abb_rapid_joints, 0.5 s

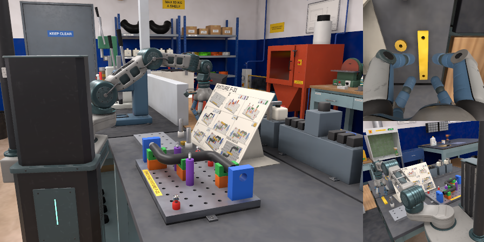R joints 29 37 50 56 -1 71 -34, 422 -556 79, 2 -5 -100, 86 -51 4, 54, tips 0 -37 157, 37 0 158, 0 37 158, -37 0 158. Torso joints 581. Base. Camera -1079 -319 401, 97 -7 -22, -8 -100 -1
MoveAbsJ [28.5,37.3,49.9,55.9,-0.7,71.2,-34.4], vmax, fine, tool0;
g_MoveTo 54.3;
Set_thumb [0.0,-36.6,157.4];
Set_index [37.0,0.0,157.7];
Set_middle [0.0,36.7,157.8];
Set_ring [-37.2,0.0,157.7];
Set_torso [580.7];
Set_base [0.0,0.0,0.0];

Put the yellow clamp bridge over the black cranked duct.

MoveAbsJ [33.6,30.7,55.9,48.4,0.8,75.7,-34.7], vmax, fine, tool0;
g_MoveTo 54.4;
Set_thumb [0.0,-36.0,157.8];
Set_index [36.9,0.0,157.4];
Set_middle [0.0,37.1,158.0];
Set_ring [-36.5,0.0,157.4];
Set_base [0.2,0.0,0.0];
